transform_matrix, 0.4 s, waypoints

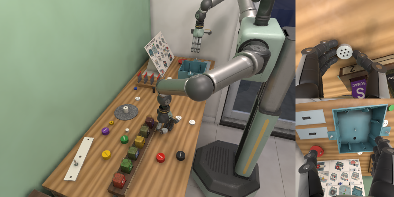R 400 -335 270, 1 0 -100, 0 100 0, 126, tips 0 -75 145, 23 74 147, 0 74 147, -23 74 147. L 449 361 18, -1 0 -100, 42 91 0, 35, tips 0 27 145, 23 -24 147, 0 -26 147, -23 -24 146. Base. Camera 213 1126 859, 32 -73 -60, -93 -36 -5
right matrix: -1.000 0.000 0.007 0.400 0.000 1.000 -0.003 -0.335 -0.007 -0.003 -1.000 0.270; gripper: 0.126; thumb: 0.000 -0.075 0.145; index: 0.023 0.074 0.147; middle: 0.000 0.074 0.147; ring: -0.023 0.074 0.147
left matrix: -0.905 0.424 -0.006 0.449 0.424 0.906 -0.001 0.361 0.005 -0.003 -1.000 0.018; gripper: 0.035; thumb: 0.000 0.027 0.145; index: 0.023 -0.024 0.147; middle: 0.000 -0.026 0.147; ring: -0.023 -0.024 0.146
base: 0.000 0.000 0.000

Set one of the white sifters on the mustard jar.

right matrix: -1.000 -0.001 -0.003 0.400 -0.001 1.000 0.000 -0.335 0.003 0.000 -1.000 0.270
left matrix: -0.902 0.431 -0.003 0.450 0.431 0.902 0.001 0.361 0.003 0.000 -1.000 0.029; gripper: 0.020; thumb: 0.000 0.023 0.144; index: 0.023 -0.022 0.147; middle: 0.000 -0.022 0.146; ring: -0.023 -0.023 0.146
